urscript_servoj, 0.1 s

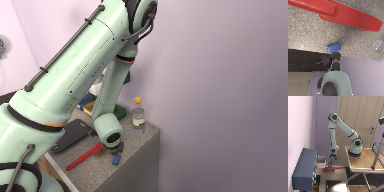R joints 9 48 31 144 30 -24 41, 565 29 63, 18 23 -96, 84 47 27, 40. Camera 306 -370 613, 65 56 -51, 64 -77 -2
servoj([0.1576, 0.8369, 0.5492, 2.5142, 0.5226, -0.4157, 0.7177])
rq_move(0)

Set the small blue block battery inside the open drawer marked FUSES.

servoj([0.1535, 0.8400, 0.5483, 2.5134, 0.5198, -0.4155, 0.7147])
